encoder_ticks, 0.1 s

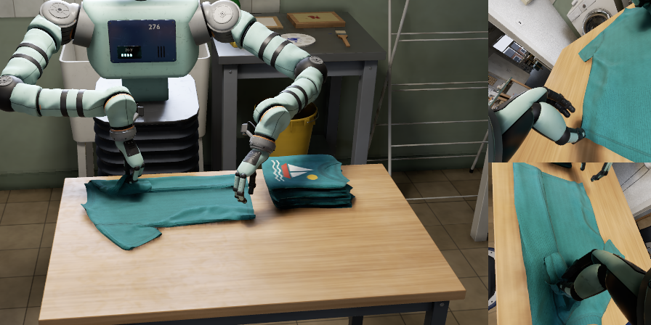R joints 69 37 -66 104 93 -101 75, 424 -46 55, -36 -26 -90, 74 51 -44, 0, tips 13 34 102, 17 46 104, 3 46 104. L joints 50 60 -46 92 88 -60 13, 564 243 63, 0 1 -100, -78 62 0, 31, tips 13 -17 104, 18 -61 105, 3 -61 105. Torso joints 239. Base. Camera 2079 33 941, -88 12 -46, 12 99 2
2831,2463,1294,3234,3111,897,2903,0,13,34,102,17,46,104,3,46,104,2618,2731,1530,3096,3053,1370,2201,31,13,-17,104,18,-61,105,3,-61,105,239,0,0,2048

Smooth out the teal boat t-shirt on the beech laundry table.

2841,2468,1304,3215,3112,901,2916,0,14,44,98,17,39,101,3,44,103,2618,2731,1530,3096,3053,1370,2201,31,13,-17,104,18,-61,105,3,-62,105,239,0,0,2048
